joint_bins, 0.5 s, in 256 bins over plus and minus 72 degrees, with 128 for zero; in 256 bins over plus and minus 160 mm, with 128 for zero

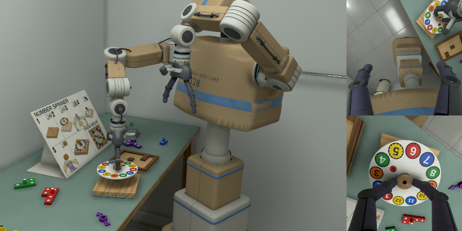R joints 87 12 -108 80 -72 0 101, 409 -148 100, 0 0 -100, 52 85 0, 27, tips 0 -21 146, 0 22 146. L joints 127 0 -88 104 -82 36 -74, 281 42 372, 0 0 -100, 0 -100 0, 126, tips 0 75 146, 0 -74 147. Torso joints 562. Base. Camera 1119 931 723, -64 -70 -31, -75 66 5

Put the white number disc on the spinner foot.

125 127 127 126 130 127 126 24 128 128 128 128 128 128 128 128 128 128 128 128 128 255 128 128 128 128 128 128 128 128 128 128
